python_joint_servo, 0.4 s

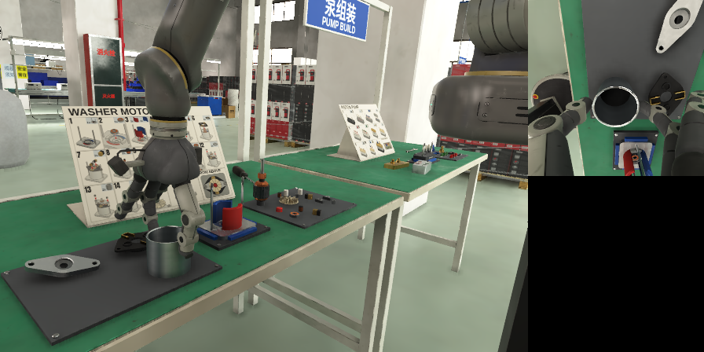R joints -42 54 -24 103 29 36 4, 562 206 66, 2 0 -100, 94 -34 2, 78, tips 0 -53 176, 30 121 160, 0 49 178, -30 125 156. Torso joints 879. Base. Camera 184 688 328, 37 -90 -24, -92 -39 5
arm.servo_j([-0.734, 0.936, -0.425, 1.793, 0.512, 0.623, 0.067])
arm.gripper.move(0.078)
arm.move_thumb(0.000, -0.053, 0.176)
arm.move_index(0.030, 0.121, 0.160)
arm.move_middle(0.000, 0.049, 0.178)
arm.move_ring(-0.030, 0.125, 0.156)
torso.move(0.879)
base.move(0.000, 0.000, 0.000)

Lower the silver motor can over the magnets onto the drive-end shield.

arm.gripper.move(0.057)
arm.move_thumb(0.000, -0.036, 0.174)
arm.move_index(0.030, 0.119, 0.161)
arm.move_middle(0.000, 0.023, 0.174)
arm.move_ring(-0.030, 0.119, 0.162)
